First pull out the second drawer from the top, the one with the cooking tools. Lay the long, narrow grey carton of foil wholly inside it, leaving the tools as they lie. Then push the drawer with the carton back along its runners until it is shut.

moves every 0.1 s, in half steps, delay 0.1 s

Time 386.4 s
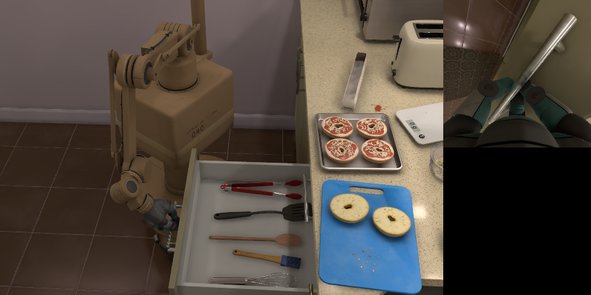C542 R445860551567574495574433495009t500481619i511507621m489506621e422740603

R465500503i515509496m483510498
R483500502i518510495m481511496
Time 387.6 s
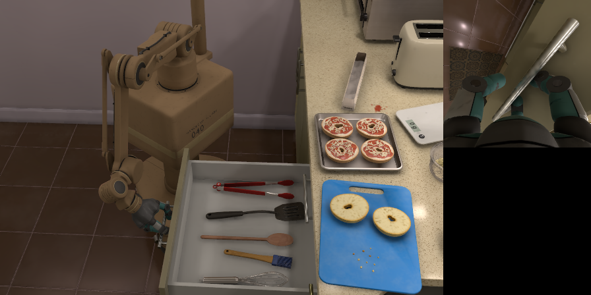C542 R439860551567574496574433495043t500468619i528516620m472516620e419740604

R475484503
R466468504
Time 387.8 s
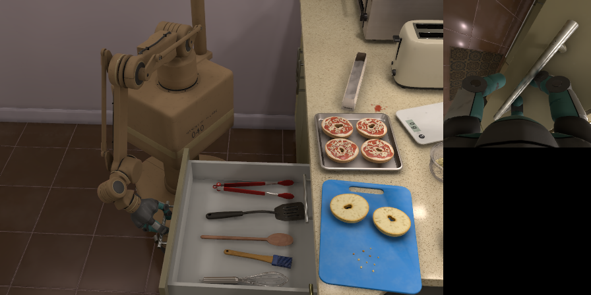C542 R438860551567574496574433495044t500468619i528516620m472516620e419740604

R461446505m501499499
R467428507t500499500i501500499m500500499
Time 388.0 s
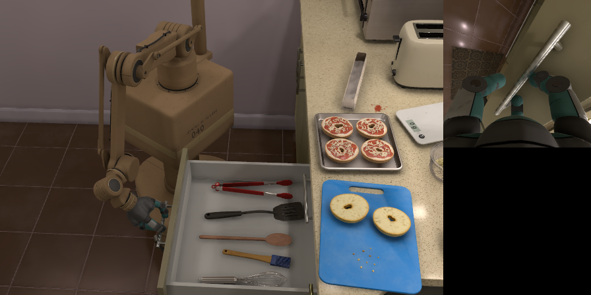C542 R433855552567574495574433495043t500468619i528516620m472516620e416735607

R494414511498496503500t500495500i504502500m496502500
R527404514495492506500t500492500i507504500m493504500
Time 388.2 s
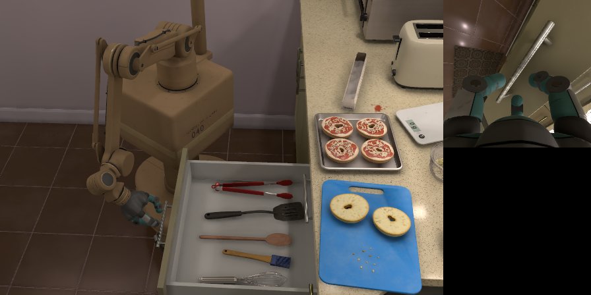C542 R430847552566575495575433495043t500468619i528516620m473516619e417727610

R552402515493492509500t500489500i510506500m490506500
R560404514493492509500t500488500i511506500m489506500
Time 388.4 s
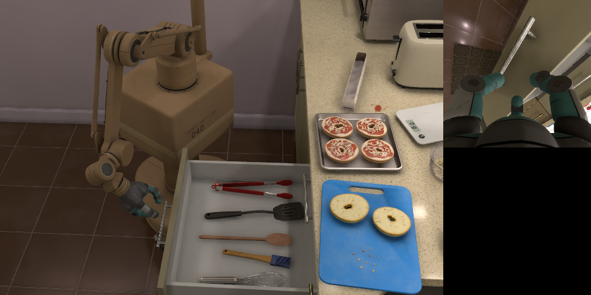C542 R434836554564577496577436499051t500463619i531518620m469518620e422716614

R563406514494492508500t500488500i511507500m489507500
R564406515494492508500t500488500i511507500m489507500
